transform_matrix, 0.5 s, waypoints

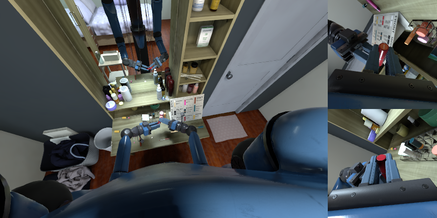R 458 -64 170, 60 80 -11, 46 -45 -76, 19. L 435 -28 143, 27 -91 -33, 84 39 -38, 18. Base. Camera 98 -13 893, 52 -10 -85, -19 -98 0
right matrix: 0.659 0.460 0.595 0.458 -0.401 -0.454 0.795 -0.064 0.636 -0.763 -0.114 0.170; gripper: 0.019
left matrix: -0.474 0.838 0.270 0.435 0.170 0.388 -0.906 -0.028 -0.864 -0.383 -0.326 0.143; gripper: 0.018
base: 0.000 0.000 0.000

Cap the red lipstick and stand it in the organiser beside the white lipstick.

right matrix: 0.658 0.460 0.596 0.459 -0.404 -0.453 0.795 -0.065 0.635 -0.764 -0.112 0.171; gripper: 0.000
left matrix: -0.474 0.838 0.269 0.433 0.172 0.388 -0.905 -0.023 -0.864 -0.383 -0.328 0.144; gripper: 0.029
